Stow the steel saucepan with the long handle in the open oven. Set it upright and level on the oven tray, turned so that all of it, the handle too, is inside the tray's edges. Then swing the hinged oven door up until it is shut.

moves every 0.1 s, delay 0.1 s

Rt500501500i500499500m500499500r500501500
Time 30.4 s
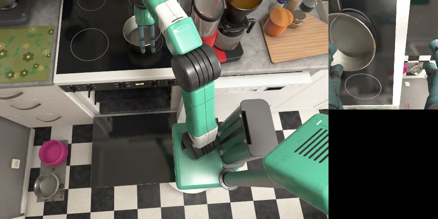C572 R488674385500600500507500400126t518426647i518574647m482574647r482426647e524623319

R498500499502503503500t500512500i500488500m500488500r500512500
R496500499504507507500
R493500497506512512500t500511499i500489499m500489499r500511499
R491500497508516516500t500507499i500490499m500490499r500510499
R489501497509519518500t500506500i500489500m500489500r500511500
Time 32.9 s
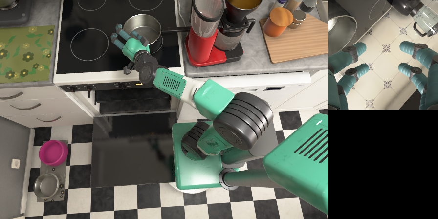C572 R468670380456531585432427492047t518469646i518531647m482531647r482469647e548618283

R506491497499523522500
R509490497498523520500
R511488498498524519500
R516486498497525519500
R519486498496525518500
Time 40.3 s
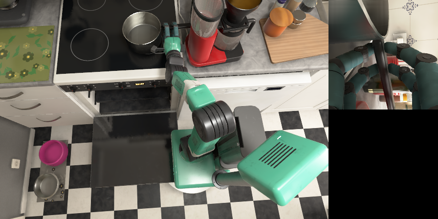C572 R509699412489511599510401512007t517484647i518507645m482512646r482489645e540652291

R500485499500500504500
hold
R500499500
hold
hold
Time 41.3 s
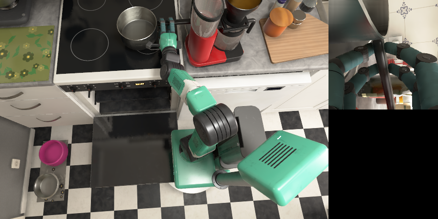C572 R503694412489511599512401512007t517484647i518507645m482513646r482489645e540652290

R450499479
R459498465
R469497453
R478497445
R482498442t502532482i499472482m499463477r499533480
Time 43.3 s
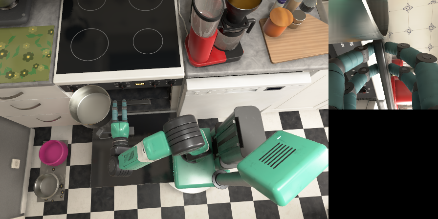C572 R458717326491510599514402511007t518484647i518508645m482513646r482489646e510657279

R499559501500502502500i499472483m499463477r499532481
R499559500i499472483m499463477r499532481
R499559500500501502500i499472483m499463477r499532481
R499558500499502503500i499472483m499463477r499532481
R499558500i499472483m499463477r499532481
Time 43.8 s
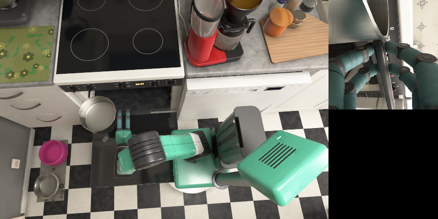C572 R457745326493510599514401510007t518485647i518508645m482513646r482489646e488668272

R499559500499502503500i499472483m499463477r499532481
R499559499i498472483m499463477r499532481
R498559500499502502500i498472483m499463477r498532481
R498559500i498472483m499463477r498532481
R498558503500502503500i498472484m499463477r498532481
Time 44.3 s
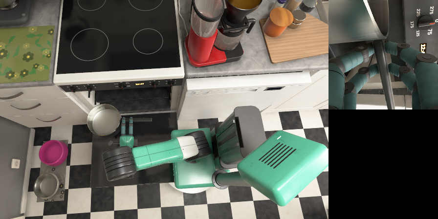C572 R457777326497510599514402511007t518485647i518508645m482513646r482489646e461698264

R498558508500502503500i498472483m498463477r498532481
R497553518500503503500i498472483m498463476r498531481
R497548530499504502500i498472483m498463477r498532481
R496538541499505502500i498472483m498463476r498531481
R496527550499505502500i498472483m498463476r498531481
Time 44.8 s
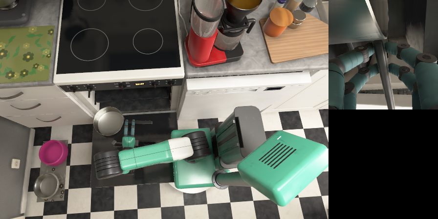C572 R456803332501510600515402510007t518485647i518508645m482513646r482489646e449721269

R495515555500505503500i498473484m498463477r498531482
R495507559500505503500i498473484m498463477r498531482
R494501560500506503500i498473484m498463477r498531482
R495498560500505503500t502532480i498472483m498463476r498531481
R494498560500505502500i498473483m498463476r498531481
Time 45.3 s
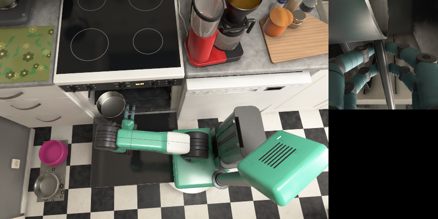C572 R454811359511511599516402509007t518485647i518508645m482513646r482489646e445729298

R495498561500505502500i498473484m498463477r498531482
R494499560500505503500t501532481i498472484m498463477r498531482
R495499559501504503500i498472484m498463477r498531482
R495503552i498472484m498463477r498531482
R495510545501501502500i498472483m498463476r498531482
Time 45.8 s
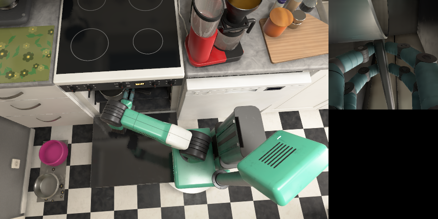C572 R452812392520511597516402508007t518485646i518508645m482513646r482489646e452732328

R496516531500500502500i498472483m498463476r498531482
R497521515500499501500i498472483m498462476r498531482
R498518504499499500500i498472483m498463476r498531482
R498511500499499499500i498472483m498463476r498531482
R499503500498500498500i498472483m498462476r498531482
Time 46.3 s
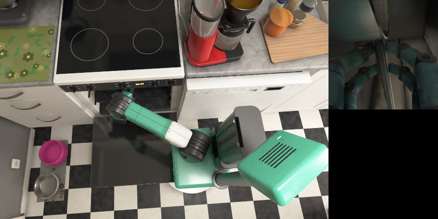C572 R452821403521511597515401508008t518485646i518508645m482513646r482489646e453740334

R499500499498500498500i498472483m498463476r498531482
R499501499498500498500i498472483m498463476r498531482
R500502499499499497500t501532481i498471483m498462475r498532482
R500502500499499497500i498471483m498462476r498532482
R500502500498500497500i498470482m498463476r498532481
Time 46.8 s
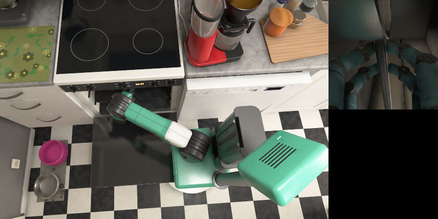C572 R451823403521513597507401512007t519486646i518510646m482512646r482488646e453741334

R500501500498500498500i498469482m498463476r498533480
Ri498469482m498464476r498534480
Ri498469481m498464476r498534479
Ri498469481m498464476r498534479
Ri498469481m498464476r498534479
R500500500500500498500t500522488i499477488m499473485r499525487
Rt500507498i500493498m500492497r500508498
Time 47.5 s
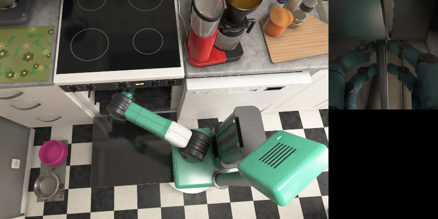C572 R451824403521514597505401513007t519487646i518510645m482511645r482488646e453741334

Rt500499500i500501500m500501500r500499500
Rt500496500i500503500m500503500r500497500
Rt500495500i500506500m500506500r500495500
Rt500488500i500515500m500514500r500488499
Rt499490500m500512500
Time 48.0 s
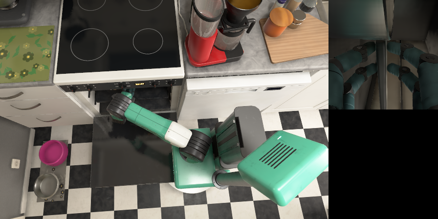C572 R451823403522514597503401513017t519482646i518515646m482515646r482483647e453741334

Rt499494500i500509501m500508501r500493500
hold
hold
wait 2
R497500489t500493500i500507500m500508500r500493500
R495498477t500481500i500519500m500520500r500481500
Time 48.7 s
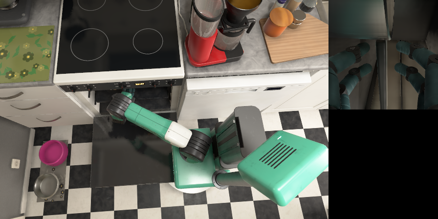C572 R451824402522514597503401513038t518473646i518527647m482526647r482473647e453741333

R492491464499498500500t500480500i500521500m500521500r500479500
R492484458498497500500
R494479451497495501500
R497479448497495501500
R505485445498495500500r500499500
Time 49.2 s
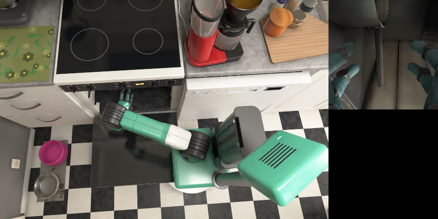C572 R448818383516517597503401516078t518453646i518547647m482547647r482453647e449734321

R512495445499496500500
R517501444499496500500
R517502444499496500500
R518503444499496500500
R518504444499497500500
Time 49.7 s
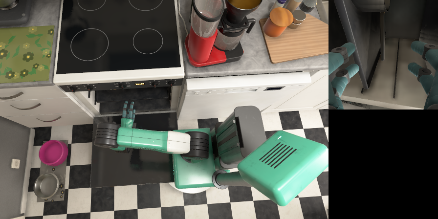C572 R454816352507519598502402519079t518453646i518548647m482547647r482452647e445728291

R518505445499497500500
R518506444498497500500
R518507444498497500500
R517508445497498500500
R516510444497498499500
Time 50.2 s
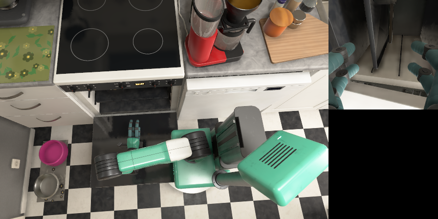C572 R463818325501522598501402522079t518453646i518548647m482547647r482452647e449730259

R516511444496499499500
R515513444496499500500
R514514444495499500500
R514515444495499500500
R514515444494499499500
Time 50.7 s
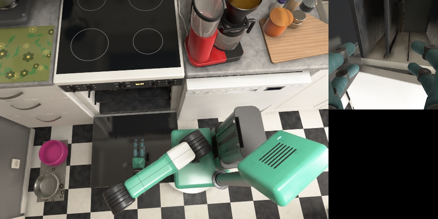C572 R470825297498528596500404528079t518453646i518548647m482547647r482452647e463732231

R514515444495500499500
R514515446495500500500
R514516446495500500500
R514516445494499500500
R514516444494499499500
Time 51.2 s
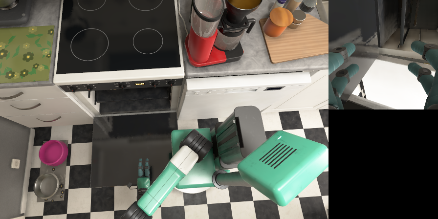C572 R476831273497535594499406535079t518453646i518548647m482547647r482452647e477733217

R514515445495499499500
R514515446495499499500
R514515445495499500500
R514515446495500500500
R514517446495500500500
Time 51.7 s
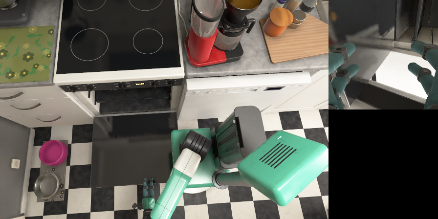C572 R483839245495543590498410543079t518453646i518548647m482547647r482452647e493738205

R514523451494499500500
R512531457493499500500
R509543472492499499500
R505552488492500499500
R502556504492500499500
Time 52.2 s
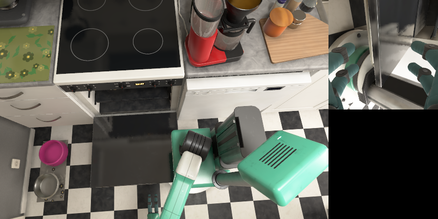C572 R488855225495553585496415552079t518453646i518548647m482547647r482452647e503750199

R500556512492500500500
R498555516493500500500
R499551515493500500500
R499542513494500499500
R499530509495500499500
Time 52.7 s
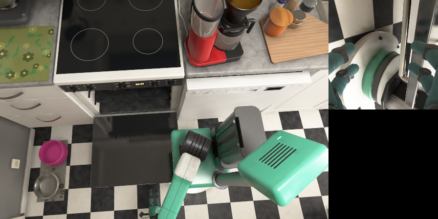C572 R489883231495563578496422562079t518453646i518548647m482547647r482452647e501772203

R499516505
R500506502
hold
hold
R493505504499500500500
R485512510
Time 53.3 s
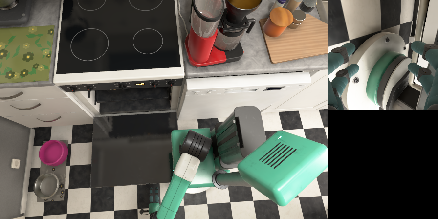C572 R488888232496565576496424565079t518453646i518548647m482547647r482452647e500775204

R476519516498500500500
R471523519497500500500
R471523522496500500500
R474523524
R480519525
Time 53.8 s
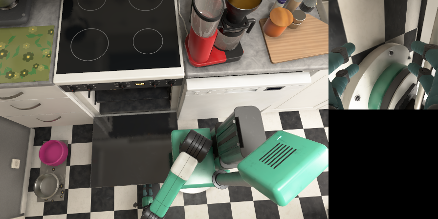C572 R475898242496568573496427568079t518453646i518548647m482547647r482452647e489783213

R485516525
R491508522
R496502518
R499499511
hold
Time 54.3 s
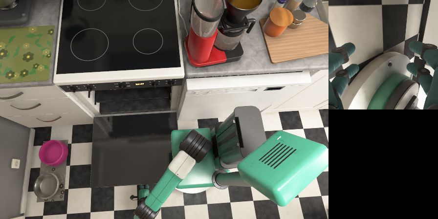C572 R471902251496568573496426568076t518453646i518545647m482545647r482452647e484786218

R500500504499500500500i500504499m500504499
hold
Ri500505499m500505499
hold
R501498502i500505499
R501493502i500505499m500505499e498491500
